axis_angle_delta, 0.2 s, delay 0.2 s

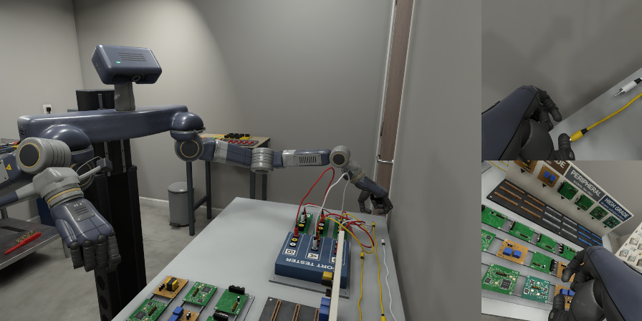R 417 -305 159, 0 0 -100, 100 9 0, 10, tips 17 29 107, 18 64 108, 7 43 74, -10 41 66, -21 39 60. L 664 542 42, 9 3 -100, -94 -34 -9, 10, tips 17 -29 106, 18 -65 107, 6 -43 74, -10 -40 66, -21 -39 59. Base. Camera 952 -534 508, -62 74 -26, 77 64 0

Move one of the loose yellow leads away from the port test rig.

right position: 0.0 0.0 0.0; gripper: 1.0; thumb: 0.0 0.0 0.0; index: 0.0 0.0 0.0; middle: 0.0 0.0 0.0; little: -0.1 0.0 -0.1
left position: -0.3 -0.2 -1.6; rotation: -0.29 0.96 0.01 5.1; gripper: 1.0; thumb: 0.0 0.0 0.0; index: 0.0 0.0 0.0; middle: 0.0 0.0 0.0; ring: 0.0 0.0 0.0; little: 0.0 0.0 0.0
base: 0.0 0.0 0.0
